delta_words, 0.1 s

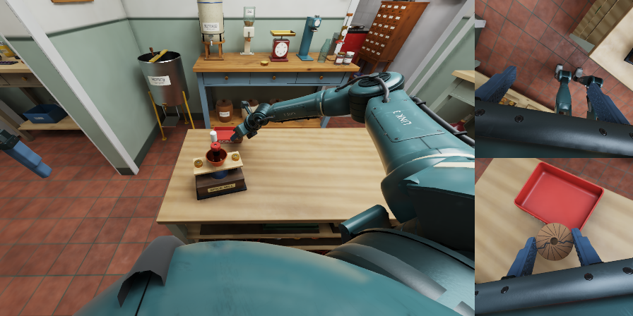R 1 457 592, -43 79 44, 73 1 69, 54. L -421 228 167, 0 100 0, 92 0 39, 110. Base. Head -23 46. Camera 529, 0 72 70, 100 0 0

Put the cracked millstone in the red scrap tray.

R left 28 up 2 away 39 cw 12 close 10 L down 1 tipaway 0 B500500500 E500500
